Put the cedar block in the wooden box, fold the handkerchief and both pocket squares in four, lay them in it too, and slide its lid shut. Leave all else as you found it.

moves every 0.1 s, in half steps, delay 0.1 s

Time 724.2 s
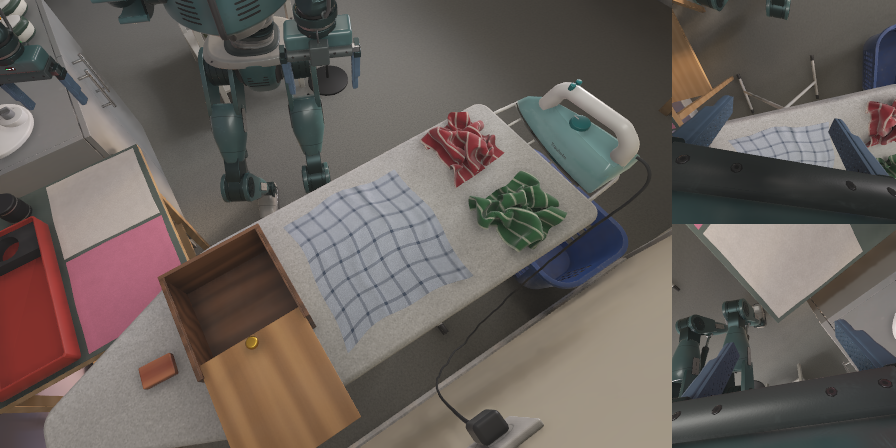C564 R335646404500600500400500492110e293600466 L485631391500600500600501507110e548588432

hold
B503501504
B512505514
B524510527
B535515540
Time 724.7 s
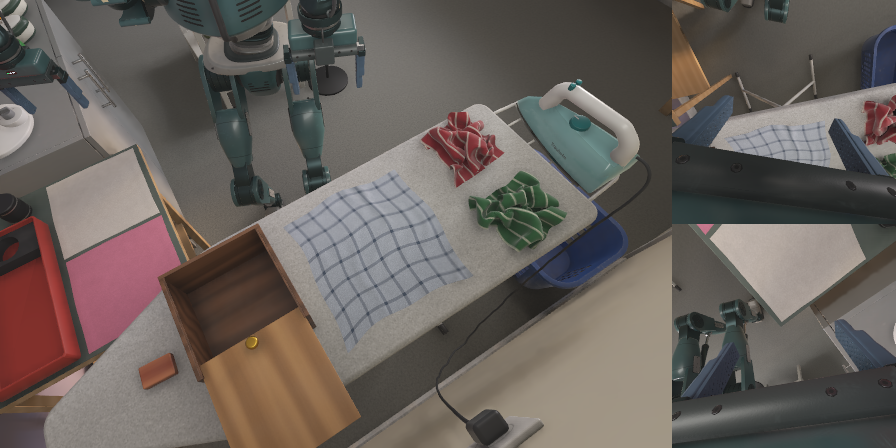C564 R342646393501600500401500486110e296600456 L493631388500600499599500513110e552588432

B544520551
B551524559
B555526564
B557527567
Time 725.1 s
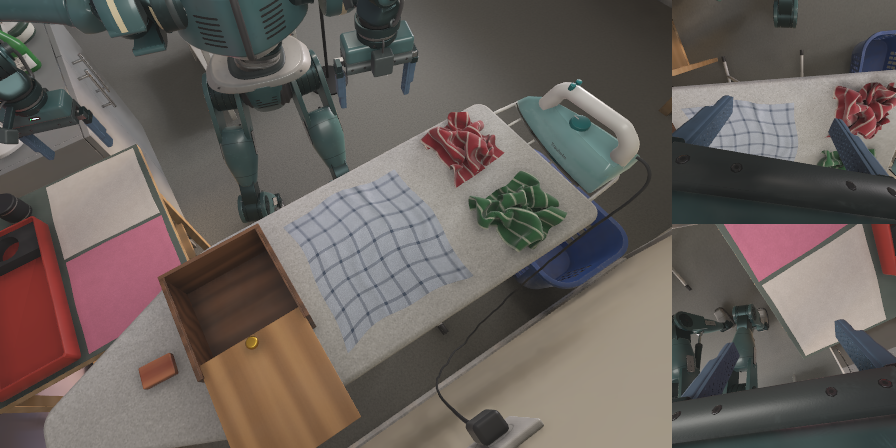C564 R367646362500600500404500471110e314600414 L517631381500600499596500528110e570588434

B556526566
B553525563
B547522556
B540519547
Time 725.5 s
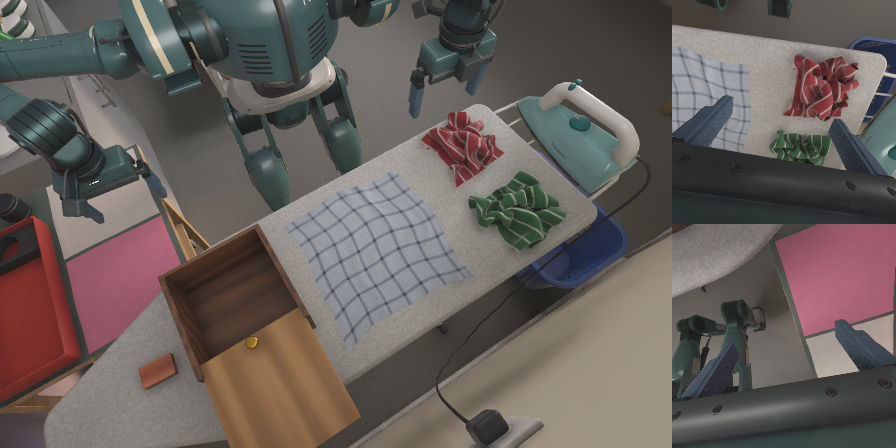C564 R407646329500600500412500452110e341600372 L550631378499600499588501547110e589588441

B531514536
B520509524
B508503511
hold
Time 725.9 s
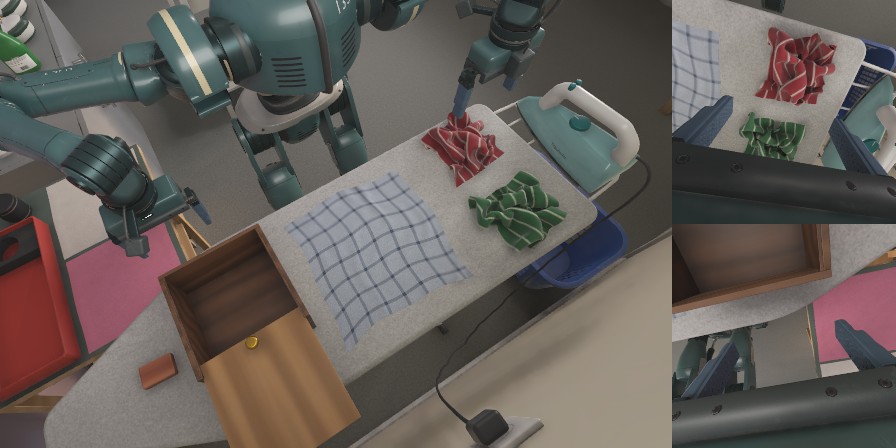C564 R421646321500600500416500446110e355600356 L560631379499600499585501553110e596588444

hold
hold
hold
hold
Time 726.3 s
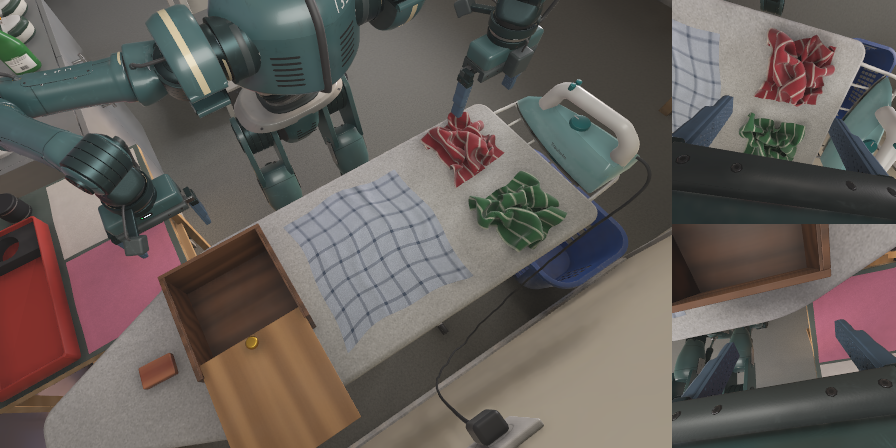C564 R420646321500600500416500447110e354600357 L559631379500600499585501553110e596588444

hold
R497494485501512498488
R492488464501528498475
R486482436504548497500
R482478414505564496475
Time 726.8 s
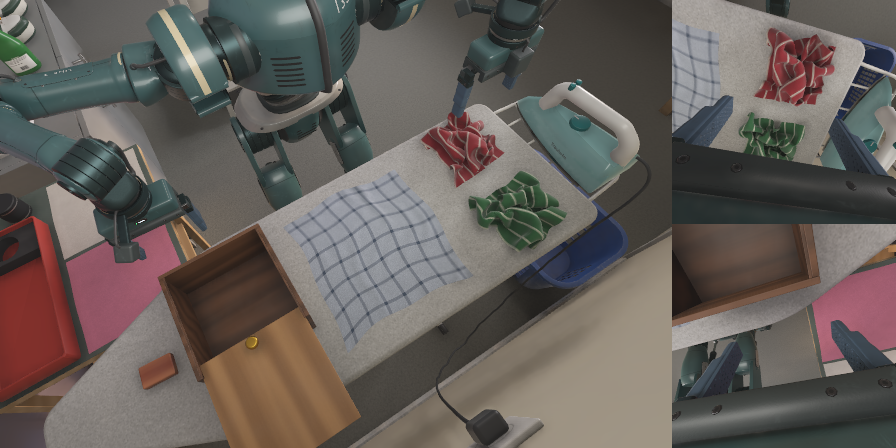C564 R418644316501600501409502459093e355602353 L559631379500600499585501553110e596588444

R479484399507574495500
R478492391508580497487
R477502389508582497500
R478514391508582497500
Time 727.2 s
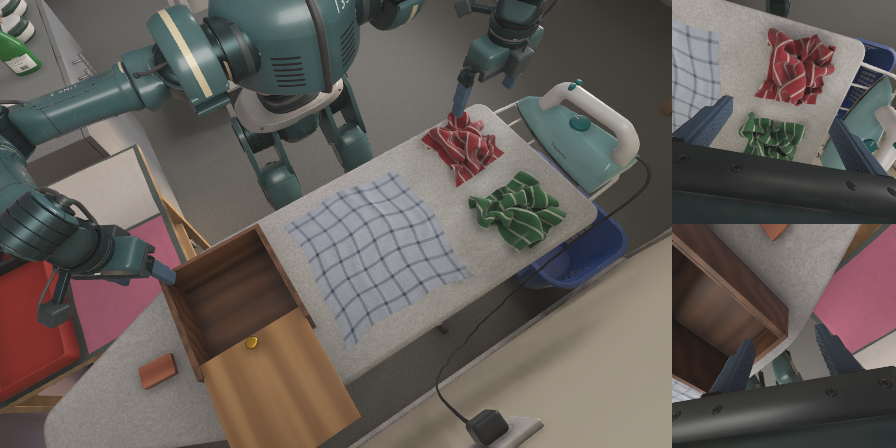C564 R413641291507600505403506522067e362611341 L559631379500600499585501553110e596588444

R479532401510582498500
R480552413509580500500
R483572425509574500500
R486580441509566500500
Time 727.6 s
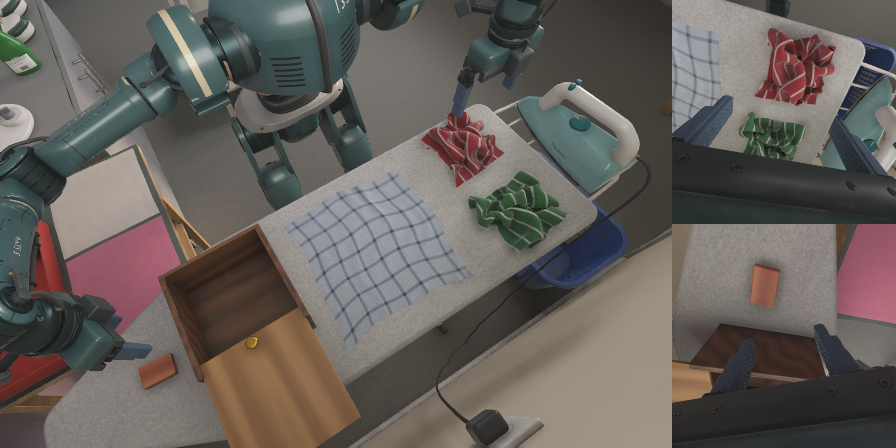C564 R409649273512599508427504569067e370620331 L559631379500600499585501553110e596588444

R494576461506548501500
R499566477502530501500
R503546490500514500500
R503526499
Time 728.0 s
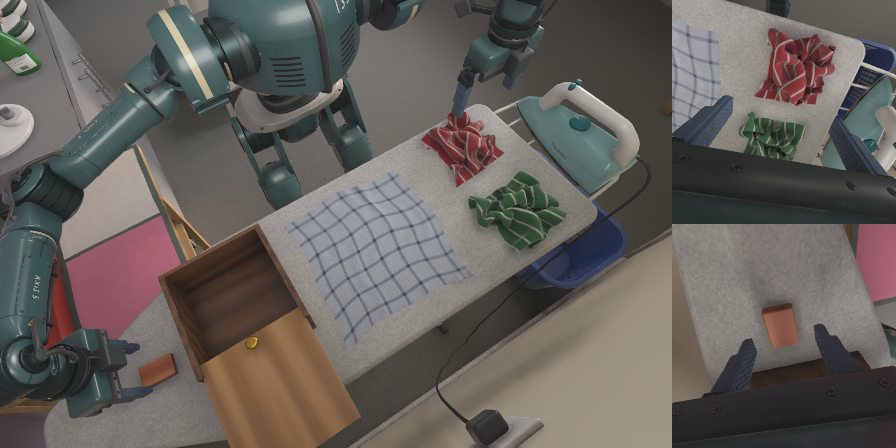C564 R408665265515598509453500588067e373624330 L559631379500600499585501553110e596588444

R502512501
hold
hold
hold
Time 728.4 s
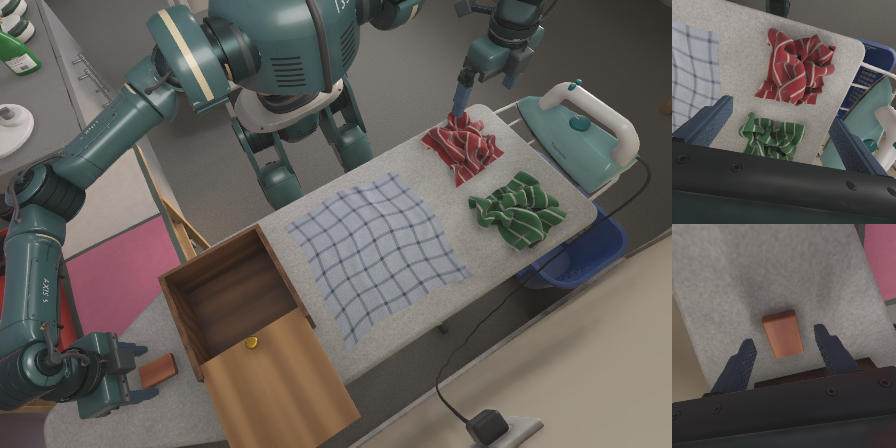C564 R409667265516598508453500588067e373624330 L559631379500600499585501553110e596588444

R502508501499500502493
R505518503499500502488
R507526504
R507530504500500500495
R506522501
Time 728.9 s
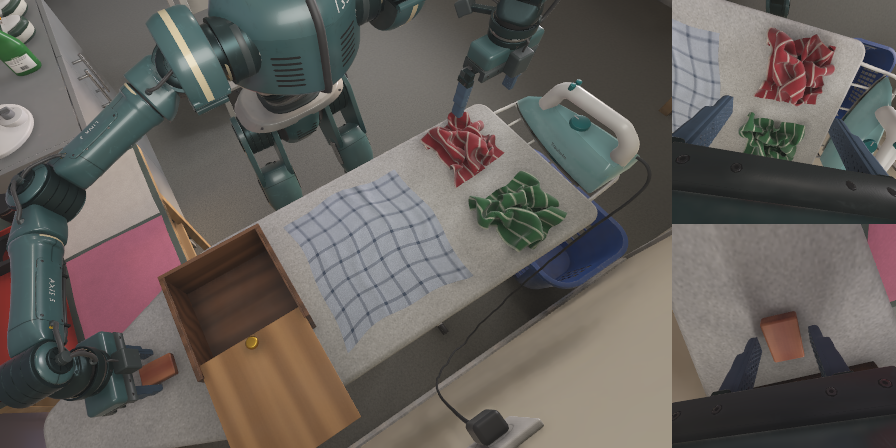C564 R410671266515599508453500588050e372625331 L559631379500600499585500553110e596588444

R504512502
R502504501
hold
R502504501500500500486
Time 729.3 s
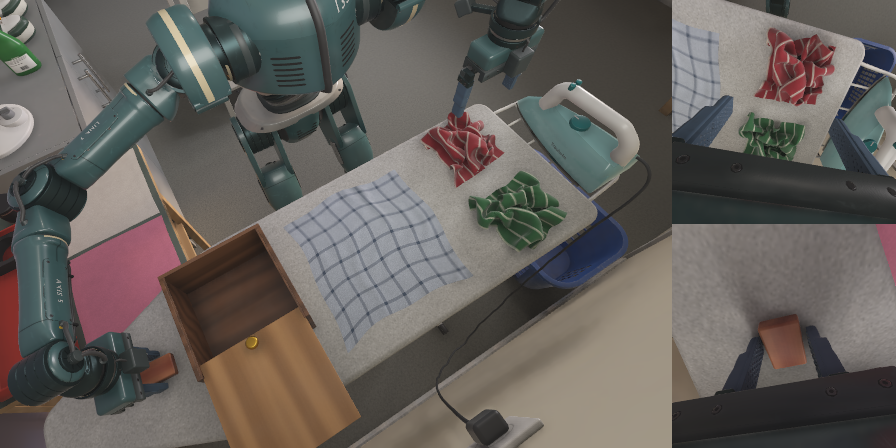C564 R411673266515599508453500588050e372626331 L559631379500600499585501553110e596588444

hold
hold
hold
R499504502503500499490
